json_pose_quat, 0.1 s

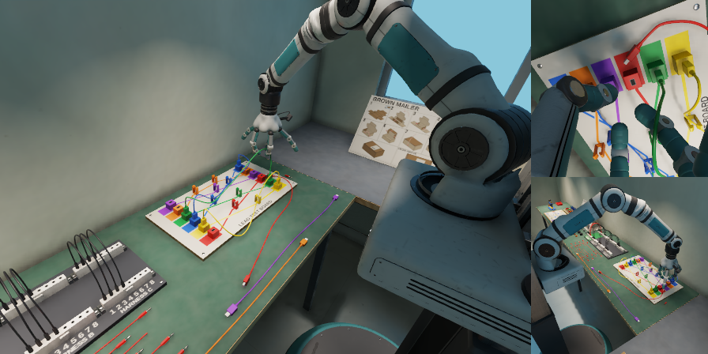R 626 -288 893, 0 0 -100, -18 98 0, 31, tips 0 -16 146, 111 -36 130, 14 19 147, -18 25 146, -110 -36 130. Base. Camera 162 532 1367, 41 -74 -54, -85 -52 7
{"arm": {"position": [0.626, -0.288, 0.893], "rotation": [0.002, -0.092, 0.996, -0.002], "gripper": 0.031, "thumb": [0.000, -0.016, 0.146], "index": [0.111, -0.036, 0.130], "middle": [0.014, 0.019, 0.147], "ring": [-0.018, 0.025, 0.146], "little": [-0.110, -0.036, 0.130]}, "base": [0.000, 0.000, 0.000]}

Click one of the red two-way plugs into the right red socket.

{"arm": {"position": [0.623, -0.293, 0.899], "rotation": [0.001, -0.092, 0.996, -0.002], "gripper": 0.030, "thumb": [0.000, -0.017, 0.146], "index": [0.113, -0.037, 0.129], "middle": [0.013, 0.018, 0.146], "ring": [-0.018, 0.025, 0.147], "little": [-0.111, -0.036, 0.129]}}
